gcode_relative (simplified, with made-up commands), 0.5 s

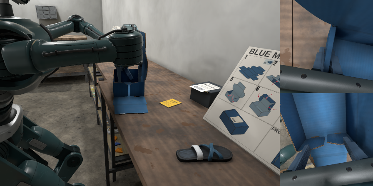R 451 -40 88, 0 0 -100, 98 -20 0, 80. L 531 158 36, 49 -9 -87, -29 -96 -6, 11. Base. Camera 181 -793 339, 37 85 -37, 92 -39 2

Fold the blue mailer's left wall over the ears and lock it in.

T1 G91 G1 X0.0 Y0.0 Z0.0 A0.0 B0.0 C0.0 S80.4
T2 G91 G1 X0.0 Y0.0 Z0.0 A0.0 B0.0 C0.0 S10.0
